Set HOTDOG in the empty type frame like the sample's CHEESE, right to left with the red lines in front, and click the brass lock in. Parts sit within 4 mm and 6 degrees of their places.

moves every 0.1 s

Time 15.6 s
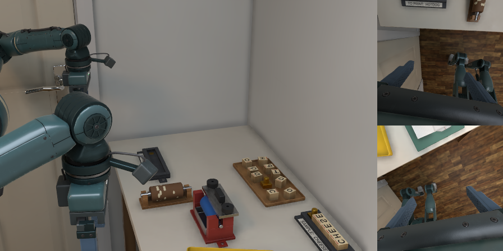C525 R463632413501600500509500400110e404596369 L424653588499600500508500400110e358614620

hold
B503501496
B510502485
B519504471
B528506457
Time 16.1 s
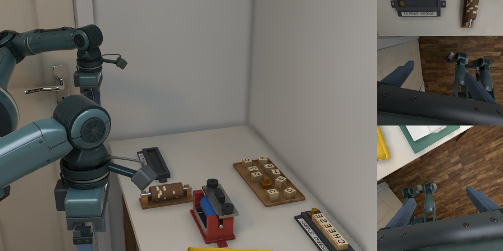C525 R464632408501600500502500400110e403596369 L435653586499600500502500400110e368614621

B536508446
B542509437
B546509432
B547509429
B547509429
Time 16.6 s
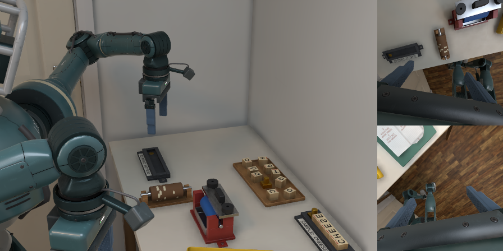C525 R465632389501600500477500403110e396596366 L482653568499600500477500403110e423614620

B545509432
B541508438
B534507448
B526506459
B517504473
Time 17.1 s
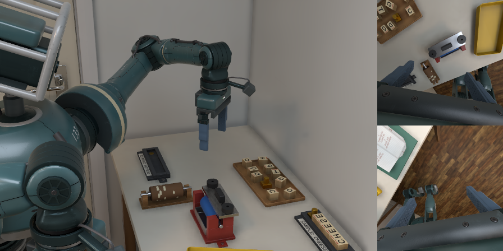C525 R463632374501600500458500409110e390596366 L515653546499600500458500409110e471614607

B508502487
hold
hold
hold
hold
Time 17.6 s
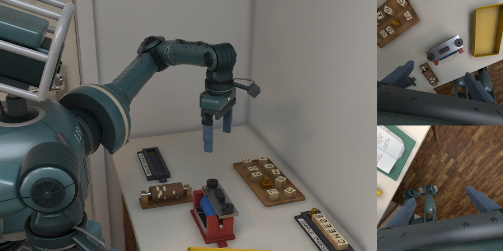C525 R462632373501600500457500410110e389596366 L516653545499600500457500410110e475614605

L503501505500499500460e496497501
L507502512500498500460e490493503
L513503523499492499460e483491504
L518505532499484499460e479490505
L522506538498476499460
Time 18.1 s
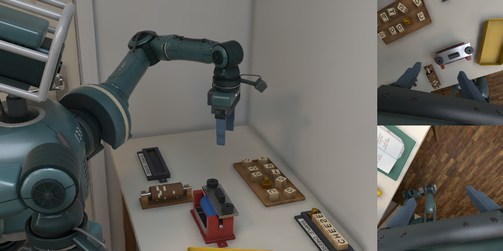C525 R462632373501600500457500410110e389596366 L523655556500600499473499404076e469611607

L524508541498471498460
L525509542499469497466
L524510542499468497500
L524511542499468497500
L525512542500468497500
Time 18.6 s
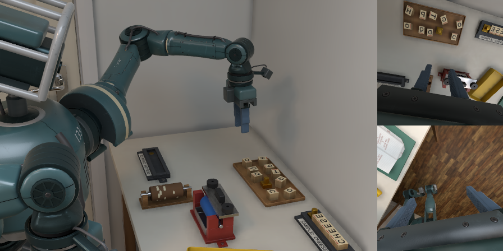C525 R462632373501600500457500410110e389596366 L536661580506600498532496405037e462607608

L524514541500468498500
L524515540500468497500
L524517540500468497500
L523520539501468497500
L522523538501468497500
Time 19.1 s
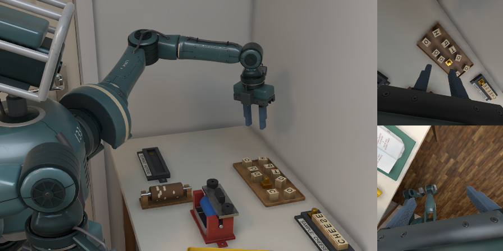C525 R462632373501600500457500410110e389596366 L548670602510599504581494441037e467610607

L521526536501468497500
L519531533502468498500
L516535529502470498500
L513539522502474498500
L509539515501480499500
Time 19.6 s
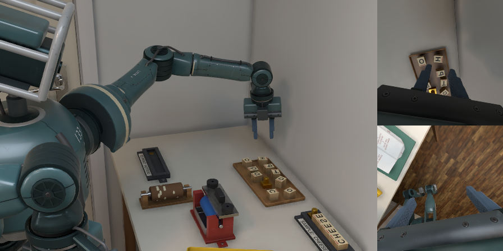C525 R462632373501600500457500410110e389596366 L556687617509599512599492488037e476621606

L506536507501488499500
L503530502
L500521500
L500512500500500500500
L500506499
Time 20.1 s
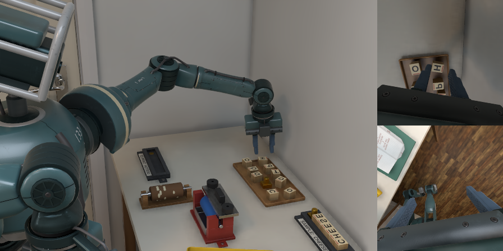C525 R462632373501600500457500410110e389596366 L557701619508599514600492499037e480628606

hold
hold
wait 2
L499504500
L498509500500499500500
L499514500
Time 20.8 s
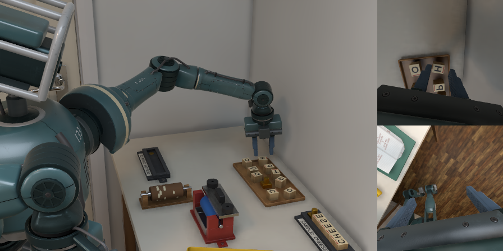C525 R462632373501600500457500410110e389596366 L557703619508599514600492500037e480629606

L499516499
L500513500
L500509500500500500484
hold
hold
